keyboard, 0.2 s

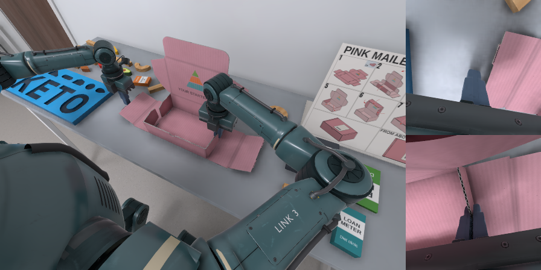R 46 503 388, 5 100 8, 88 -1 -47, 2. L -323 515 571, 0 100 0, 89 0 -47, 0. Base. Camera 1303, -1 80 61, 100 1 0

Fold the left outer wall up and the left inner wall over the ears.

R> x2 L> f5 s1
